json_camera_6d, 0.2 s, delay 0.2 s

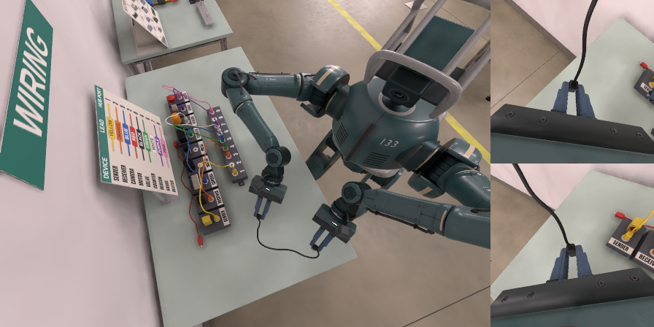R 50 169 789, -24 91 35, -91 -33 23, 15. L 221 250 728, -38 81 44, -78 -54 32, 15. Base. Camera 1740, -5 -47 -88
{"right": {"position": [0.050, 0.169, 0.789], "rotation": [-0.325, 0.263, -0.908, -0.914, -0.335, 0.231], "gripper": 0.015}, "left": {"position": [0.221, 0.250, 0.728], "rotation": [-0.493, 0.221, -0.842, -0.781, -0.538, 0.316], "gripper": 0.015}, "base": [0.000, 0.000, 0.000]}

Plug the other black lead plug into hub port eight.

{"right": {"position": [0.066, 0.164, 0.794], "rotation": [-0.400, 0.098, -0.911, -0.819, -0.484, 0.308], "gripper": 0.000}, "left": {"position": [0.214, 0.259, 0.717], "rotation": [-0.436, 0.164, -0.885, -0.806, -0.509, 0.303], "gripper": 0.000}, "base": [0.000, 0.000, 0.000]}
